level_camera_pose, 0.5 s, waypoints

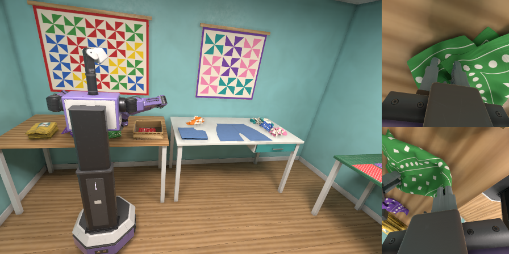R -599 765 1588, -35 91 23, 75 42 -51, 2. L -821 859 1722, 4 100 2, 94 -5 33, 27. Base. Camera 881, 4 39 92, 100 -9 0
R350691647465591523575542449002 L295715681504600502594495533027 B500500500

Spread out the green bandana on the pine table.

R350691647465591523575542449000 L295717681
